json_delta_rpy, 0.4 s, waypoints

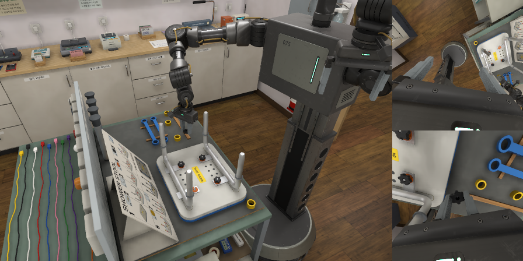R 444 -304 118, 0 0 -100, 36 -93 0, 30. L 302 281 557, 0 0 -100, 64 -76 0, 110. Base. Camera 937 553 876, -43 -67 -61, -84 54 -1

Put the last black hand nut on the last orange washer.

{"right": {"position": {"x": 68.4, "y": 143.9, "z": 0.4}, "rotation": {"roll": 0.0, "pitch": -0.2, "yaw": 0.1}, "grip": 0.00}, "left": {"position": {"x": -0.4, "y": -0.2, "z": 0.1}}}
